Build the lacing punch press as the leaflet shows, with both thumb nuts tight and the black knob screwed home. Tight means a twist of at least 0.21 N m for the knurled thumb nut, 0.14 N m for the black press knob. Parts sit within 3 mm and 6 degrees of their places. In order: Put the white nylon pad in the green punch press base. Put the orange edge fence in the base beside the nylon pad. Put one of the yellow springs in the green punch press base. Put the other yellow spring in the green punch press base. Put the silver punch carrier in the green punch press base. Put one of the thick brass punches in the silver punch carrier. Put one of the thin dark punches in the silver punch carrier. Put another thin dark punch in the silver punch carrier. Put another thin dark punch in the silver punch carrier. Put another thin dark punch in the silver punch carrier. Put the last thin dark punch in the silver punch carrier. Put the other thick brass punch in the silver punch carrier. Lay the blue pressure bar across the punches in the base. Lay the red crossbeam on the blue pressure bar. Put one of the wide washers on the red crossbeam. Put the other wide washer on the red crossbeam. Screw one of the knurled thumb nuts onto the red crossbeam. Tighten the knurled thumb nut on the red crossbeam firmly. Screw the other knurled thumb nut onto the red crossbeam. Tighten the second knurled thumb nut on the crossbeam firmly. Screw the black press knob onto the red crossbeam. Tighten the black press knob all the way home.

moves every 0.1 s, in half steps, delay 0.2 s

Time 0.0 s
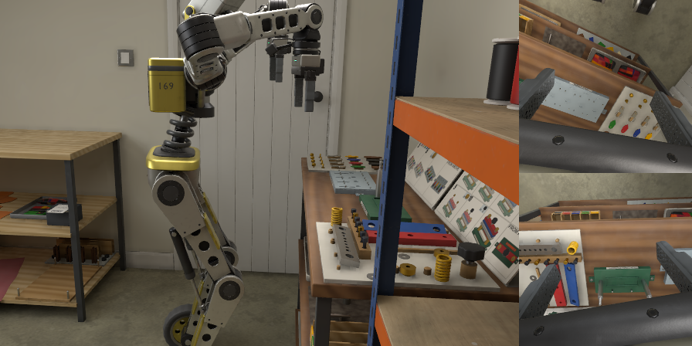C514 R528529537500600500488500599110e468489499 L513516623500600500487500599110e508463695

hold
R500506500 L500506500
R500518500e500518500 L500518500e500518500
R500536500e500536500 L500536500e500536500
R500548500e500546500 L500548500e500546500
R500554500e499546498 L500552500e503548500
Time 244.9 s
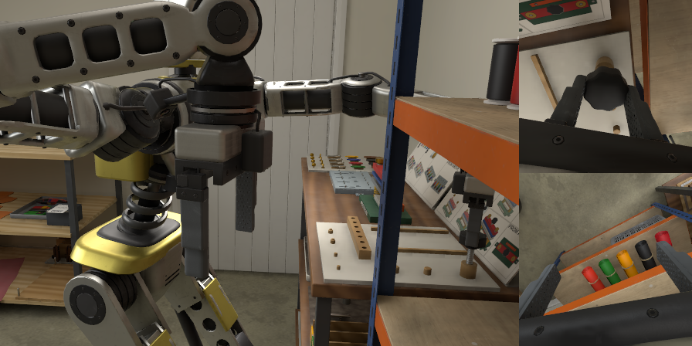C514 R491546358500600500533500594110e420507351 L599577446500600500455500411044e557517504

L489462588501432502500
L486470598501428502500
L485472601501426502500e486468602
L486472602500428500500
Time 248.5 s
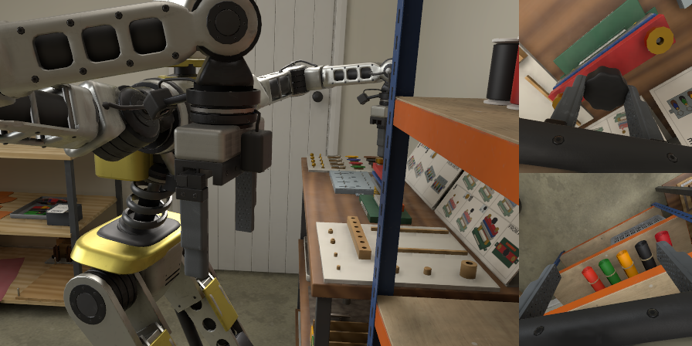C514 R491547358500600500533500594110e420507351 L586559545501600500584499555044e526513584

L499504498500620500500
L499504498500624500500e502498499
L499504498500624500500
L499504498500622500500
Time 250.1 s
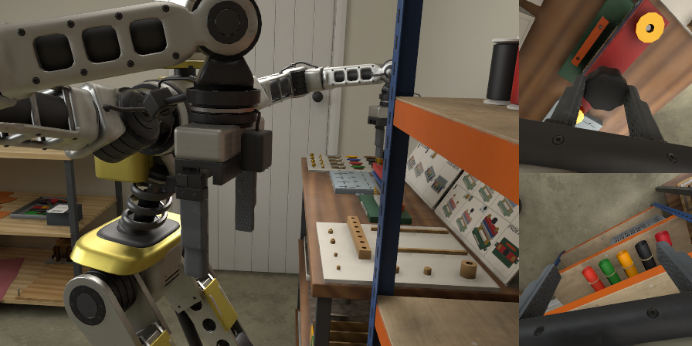C514 R491546358500600500533500594110e421507351 L586560546499600500403499476044e526514584

L502506499500622500500
L502506499499622498500
L502506499499622498500
L502506499500624500500
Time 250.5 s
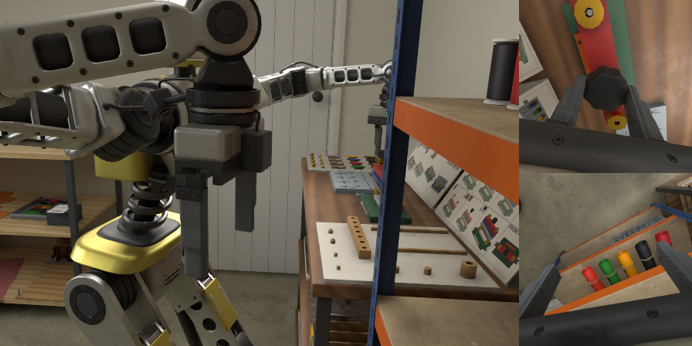C514 R491546358500600500533500594110e420507351 L586560546500600501420499560044e526514584

L502506499500624500500e500500500
L502506499499618498500
L502506499500596500500
L502506499500572500500
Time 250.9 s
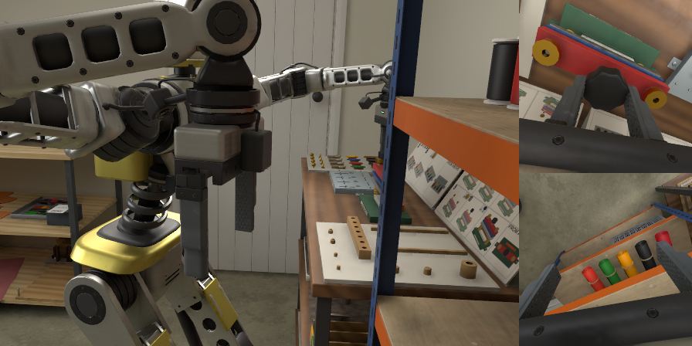C514 R490546358500600500533500594110e420507351 L586560545500600501497499600044e526515584

L502506499500540500500
hold
hold
L500506500500500500512
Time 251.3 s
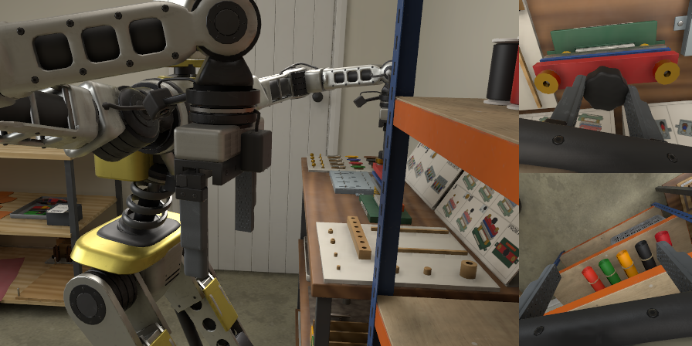C514 R490546358500600500533500594110e420507351 L586560545500600500539499592044e526515584

hold
hold
hold
L500498500500498500500
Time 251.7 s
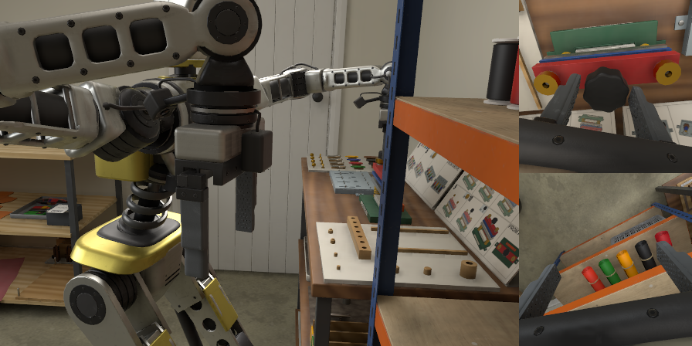C514 R491547358500600500533500594110e420507351 L587561545500600500539500592056e526515584

L502498499500478500500
L502500499499452498500
L500500500499422498500e500496500
L498500501498398501500
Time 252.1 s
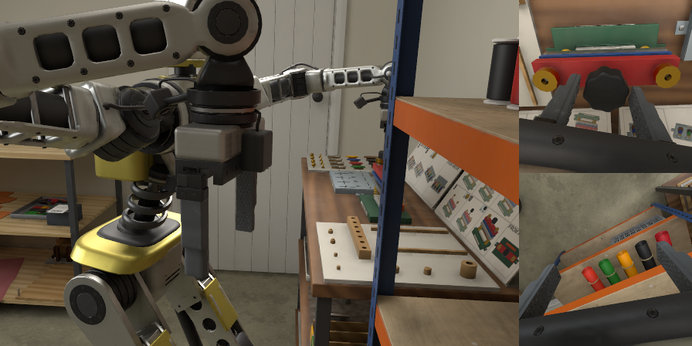C514 R491546358500600500533500594110e420507351 L587561545500600500533500594056e526515584

L500500500498388501500
L500502500500386500500
L500498500500386500500e496492501
L500498500500386500500
